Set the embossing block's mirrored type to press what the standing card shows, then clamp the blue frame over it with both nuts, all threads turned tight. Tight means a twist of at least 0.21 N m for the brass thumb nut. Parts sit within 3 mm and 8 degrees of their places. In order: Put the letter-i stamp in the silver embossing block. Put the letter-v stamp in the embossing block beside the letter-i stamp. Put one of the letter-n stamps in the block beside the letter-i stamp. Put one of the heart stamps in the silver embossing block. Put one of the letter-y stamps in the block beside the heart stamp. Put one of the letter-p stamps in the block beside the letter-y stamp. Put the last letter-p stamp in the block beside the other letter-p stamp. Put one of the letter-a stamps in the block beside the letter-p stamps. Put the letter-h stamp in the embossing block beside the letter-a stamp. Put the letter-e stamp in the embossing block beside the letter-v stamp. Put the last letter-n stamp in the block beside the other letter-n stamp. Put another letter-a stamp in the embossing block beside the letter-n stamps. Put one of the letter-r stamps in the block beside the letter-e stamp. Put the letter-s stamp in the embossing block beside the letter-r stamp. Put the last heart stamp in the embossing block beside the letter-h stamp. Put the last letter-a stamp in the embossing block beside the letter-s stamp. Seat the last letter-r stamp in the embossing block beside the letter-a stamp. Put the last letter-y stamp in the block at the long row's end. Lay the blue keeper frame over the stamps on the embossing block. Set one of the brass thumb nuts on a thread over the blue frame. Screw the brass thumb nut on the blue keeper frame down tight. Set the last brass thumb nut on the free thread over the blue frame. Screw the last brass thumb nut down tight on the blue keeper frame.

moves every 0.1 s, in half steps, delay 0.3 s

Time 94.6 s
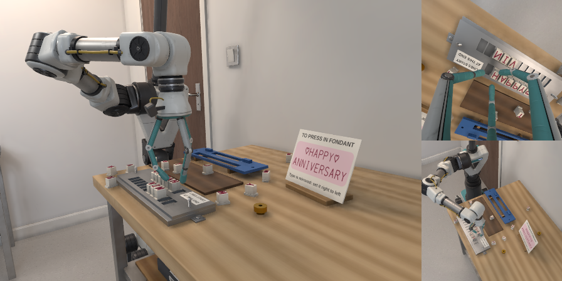C511 R480551423500600503448498585039t500474699i522513700m478513699e398473455

R619494596499556503500e602472519
R621496597500556500500
R621498597500556500500
R620498595500558500500
R619498596498558501500
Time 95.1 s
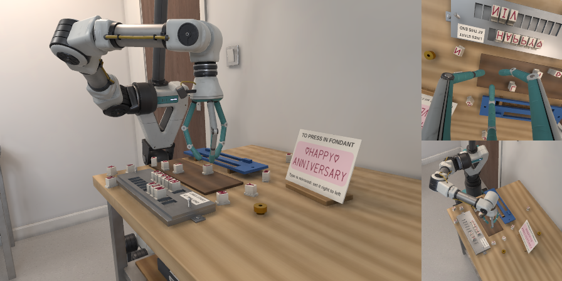C511 R503546441499600502483498598039t500474699i522513700m478513699e418466459

R619498596497558499500
R619498598497556499500e615494555
R621498597499556498500
R621498597499556498500
R618502594499556498500
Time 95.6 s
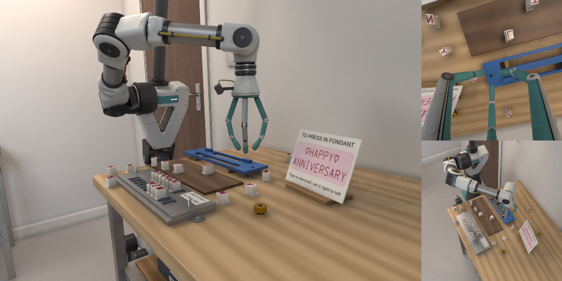C511 R527546460499600501522499597039t500474699i522513700m478513699e439464466

R615504591499554498500
R601508583499548498500
R585516572497540499500e585552555
R557528548499528498500
R533536527500516500500
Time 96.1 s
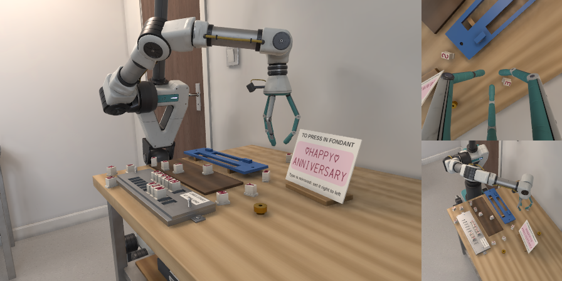C511 R554546481500600501561500579039t500474699i522513700m478513699e465465482

R512528511
R502516506499502498500
hold
R498502501
hold
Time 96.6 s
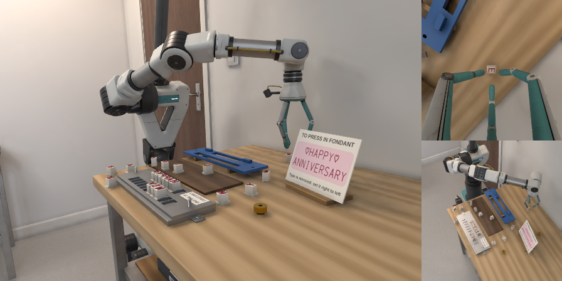C511 R567553492499600500576500565039t500474699i522513700m478513699e477474490

hold
hold
hold
R498498501
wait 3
R499500503
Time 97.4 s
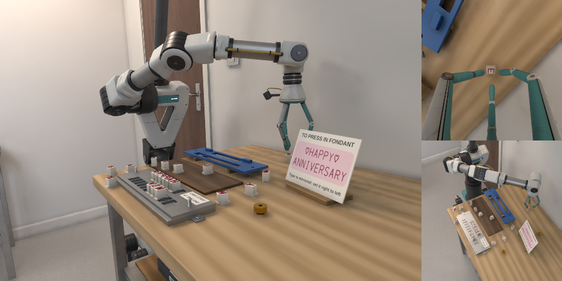C511 R567553491500600500576500565039t500474699i522513700m478513699e476474490

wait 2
R498508501
R500520500
R500530500
R500530500
R499526503
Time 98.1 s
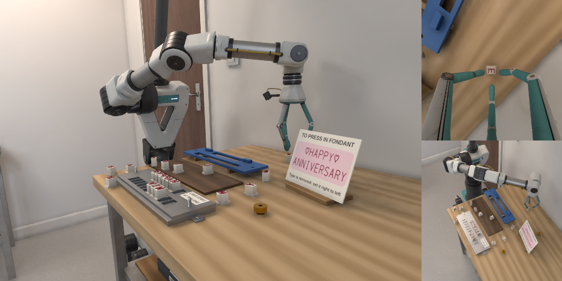C511 R566554491500600500576500565039t500474699i522513700m478513699e476474489

R499520503
hold
hold
hold
hold
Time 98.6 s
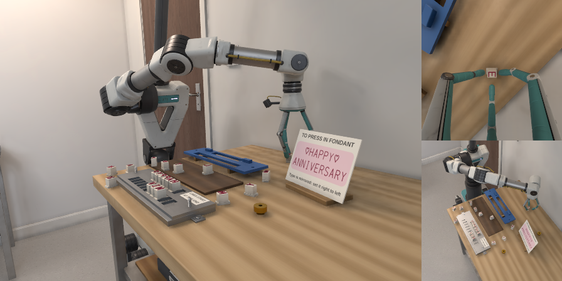C511 R567561491500600500576500565039t500474699i522513700m478513699e477477488

Rt500505500i496497500m503498500
hold
Rt500505500i496497500m503498500
Ri497498500m503498500
Rt500507498i491495497m508495498
Rt500514495i482490493m517490494
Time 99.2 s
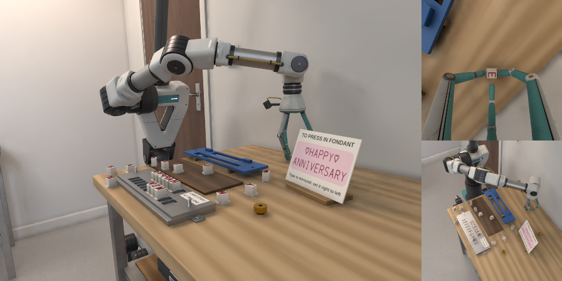C511 R567561491500600500576500565032t500478699i519511700m480512699e477477488

R499490503t500516494i480487492m518489493
R499474503t500511497i488487495m508495497
R496452499500498500500t500507499i495487497m499501501
R488432496500492500500t500502500i501491499m493505503
R464422483497478499500t500501500i501493500m492506503
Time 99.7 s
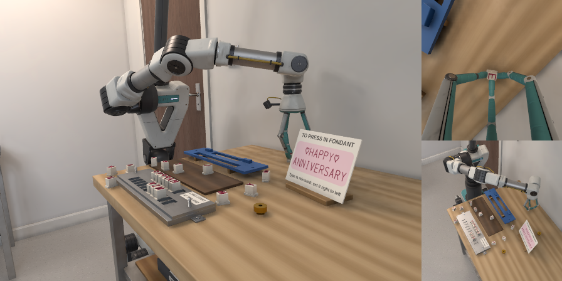C511 R566560491500600500576500565014t500484698i512512698m493504695e477476488

R433426466497458497500m495503501
R402444450496440495500i499497499m498501500
R382468435496426495500m499500500
R372486431494418496500i496497498m500499500e366478415
R369494429492414496500t500504499i495496498m501499500e362490421
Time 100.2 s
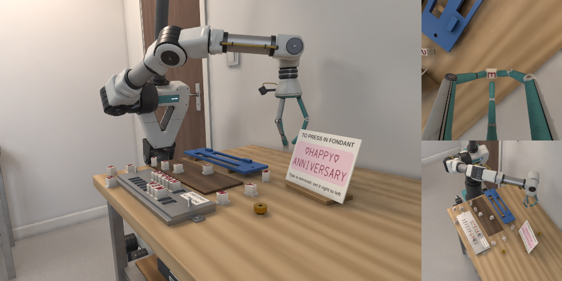C511 R559546487502600499564500577023t500481699i517509700m486509698e465466482

R370498431490414497500t500505499i493495498m503498499e364498431
R370498431490416497500t500506498i493494498m504498499e359510437
R371498433489416498500t500507498i493493498m504498499e361516447
R370498431489416500500t500505499i495493498m501499500
R370498431487414500500t500503500i497494499m498501501
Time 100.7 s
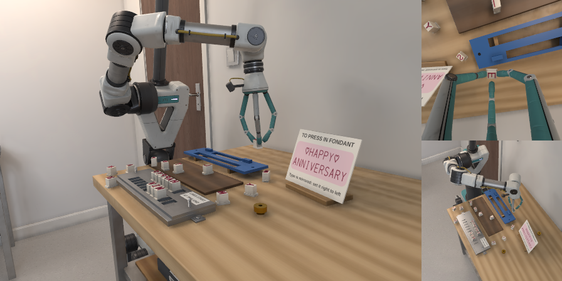C511 R534544472507600497512502599022t500482699i516509699m487508698e439462468

R370498431487414500500t500502500i498495499m496502501
R372498431485414499500i498496499m496502501
R372498431485416499500t500502499i498498499m497502501e360544494
R371498433483416500500i499498500m498502501
R371498433482416502500t500501500m498501501
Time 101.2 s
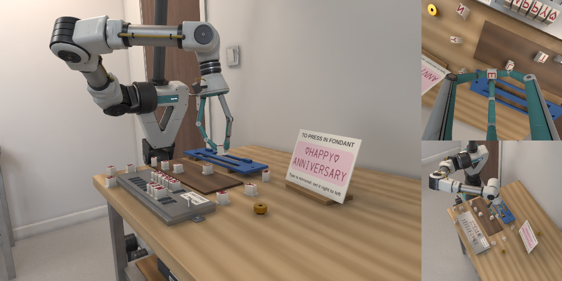C511 R502544454513599494444513582022t500481700i516509699m487507698e400470457

R372500432482416502500
R375504434480418503500i498498499e382554527
R388516440482426502500
R409534453484440502500m499501500
R440548468490460501500
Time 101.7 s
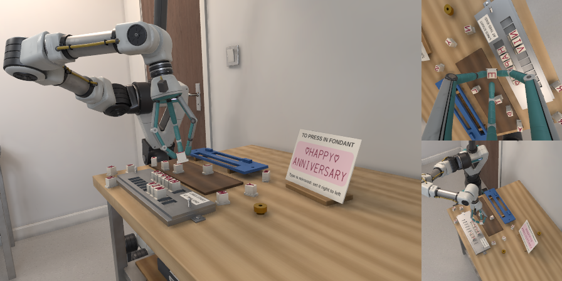C511 R473544437519598492407521529025t500481700i517510700m484509699e369481460

R469554485494478502500i499499500
R490542495
R499526503
hold
hold
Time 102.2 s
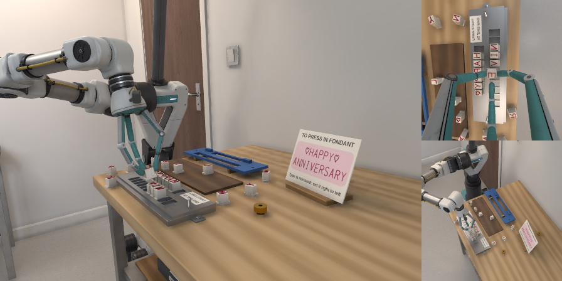C511 R458552429522597490403522493026t500481700i517510700m483510699e357489463

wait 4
R503496503
hold
hold
hold
R503500501497500499500
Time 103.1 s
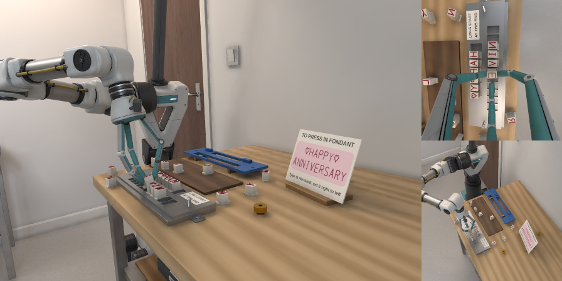C511 R458555429522597490403521492026t500481700i517510700m483510699e357490463

R503504501496502499500
R503506503
R499506504
R495504504
R492502503
R496500499505500509500
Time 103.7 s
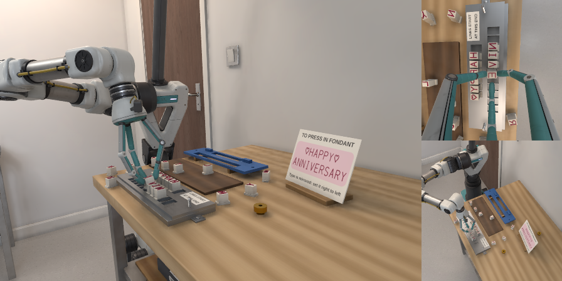C511 R458556428522597488403521493026t500481700i517510700m483510699e357491463

R503500497509500520500
R515502495515500531500
R521502495517500536500e599462463
R518500498512500528500
hold
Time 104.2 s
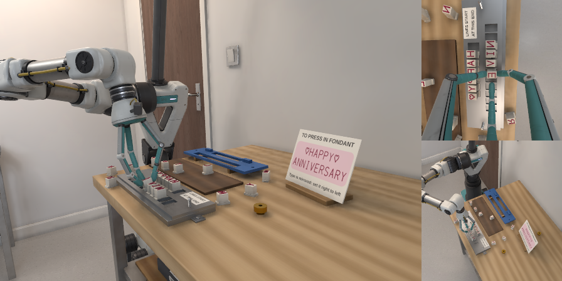C511 R457557428517598491402517493026t500481700i517510700m483510699e360490462

hold
hold
hold
hold
Rt500501500i500499500
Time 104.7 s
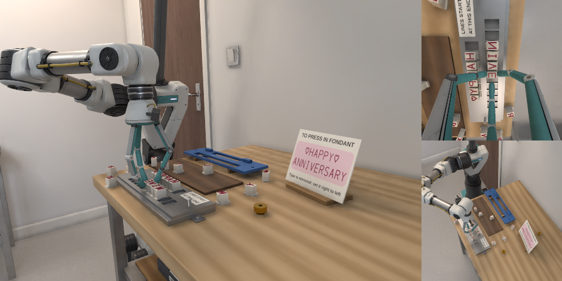C511 R459558428500600498400500494026t500481700i517510700m483510699e374484457

Rt500499500i501500500
Rt500498500i501501500m499501500
Rt500498500i502501500m498501500
Rt500497500i503502500m497502500
Rt500496500
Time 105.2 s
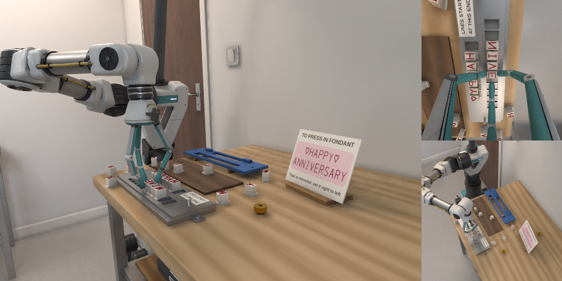C511 R459558428500600498400500494027t500480700i518511700m483510699e374484457

hold
R501494502i501500499m498501500
R504478501500498500500t500498499i502501499m498501500
R513458495500494500500t500499500
R539448484500482500500t500499500i501500500
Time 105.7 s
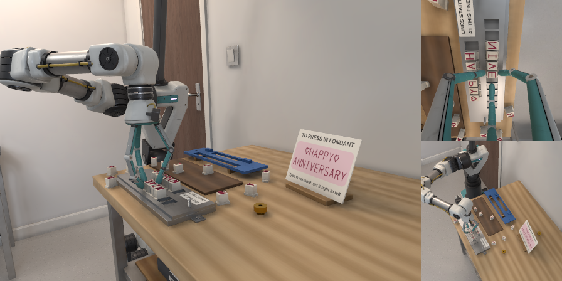C511 R459558428500600498400500494035t500476700i521513700m480512699e374484457

R570450471500468500500
R606466457501452502500
R629482446501442502500
R641492442500438500500e658506479
R641498442500436500500e662514490
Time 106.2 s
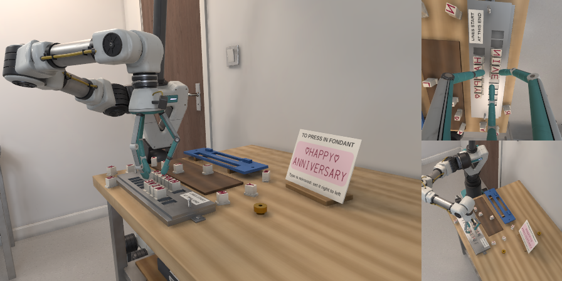C511 R464550425500600499401500484039t500474700i523513699m478513699e380481456

R628500447499442498500e652520499
R609506455499450498500e638526507
R578516468497464499500
R548526481497476499500
R524522489497488499500
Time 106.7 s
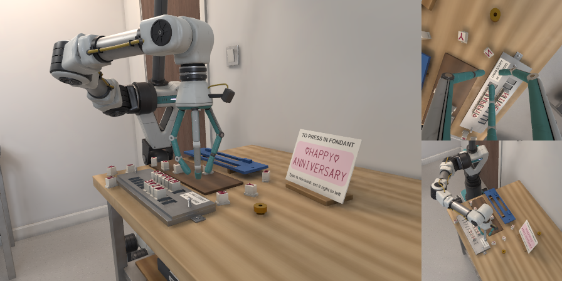C511 R497549411500600501421500439039t500474700i523513699m478513699e420483453

R508512497
hold
hold
hold
R503508501
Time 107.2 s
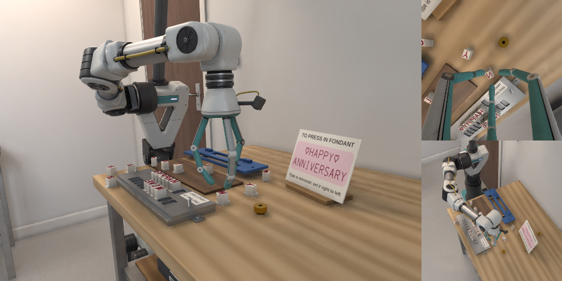C511 R505553407500600500431500428039t500474700i523513699m478513699e428486453

R502520499500498500500
R502530499
R500530500
R501524502498500501500
R499518504
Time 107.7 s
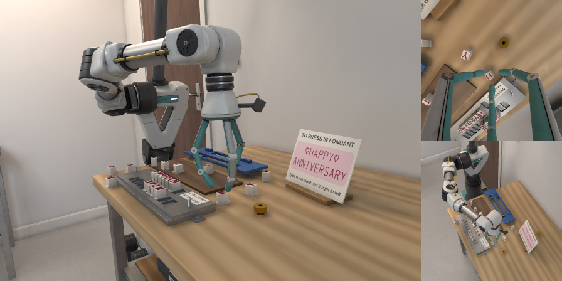C511 R506556407500600500431500427039t500474700i523513699m478513699e428488453

R501510504
hold
hold
hold
Rt500505500i496498500m504497500
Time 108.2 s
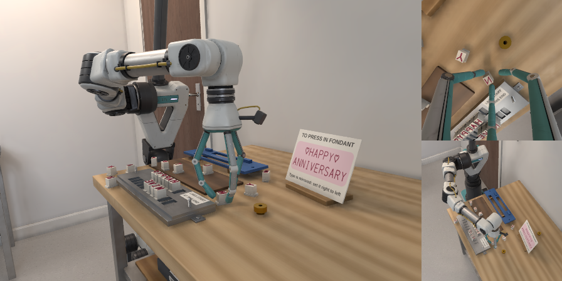C511 R506561406500600500431500427039t500474700i523513699m478513699e428489452

R499498503
Rt500505500i496498500m504497500
Rt500503499i496498499m504498499
Rt500512496i486492495m514492495
Rt500502500i499499500m502499500
Rt500506499i496497499m506494498
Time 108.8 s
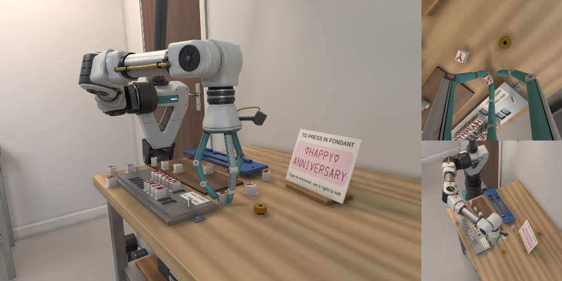C511 R506561406500600500431500427029t500479700i519511699m482510699e428490452

Rt500511497i492495497m512488495
R499490504t500509497i493496497m510490496
R499476504t500505498i500501500m505491497
R494458502502498499500t500503499i506504502m501492498
R484440502504496501500t500501500i507504503m500493499
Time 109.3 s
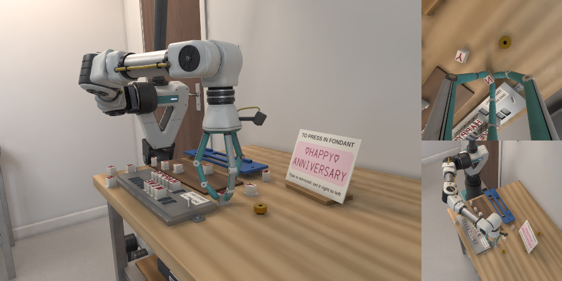C511 R506561406500600500431500427014t500483699i506503695m487511699e428489452

R460438499509490501500t500501500i506503502m500495500
R428442495515480501500t500503499i501501501m503495499
R399460491523472498500
R384480490527468497500t500504499i498499500m505496498
R386502489527470497500
